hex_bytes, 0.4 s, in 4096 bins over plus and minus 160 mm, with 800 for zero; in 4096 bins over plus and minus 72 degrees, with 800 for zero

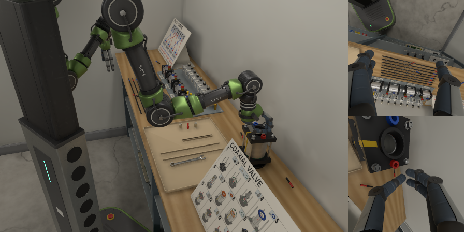R 377 699 964, 66 74 10, 71 -66 24, 0, tips 0 -9 146, 12 8 147, -12 7 145. L -361 644 1492, 0 100 0, -44 0 90, 126, tips 0 75 145, 12 -74 147, -12 -74 147. Base. Camera 1780, 0 55 83, 100 -1 0

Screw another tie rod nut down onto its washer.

7EC7977A78EF8A24B1FEC800800800800800800800800800800800800800800800000800800800800800800800800800800800800
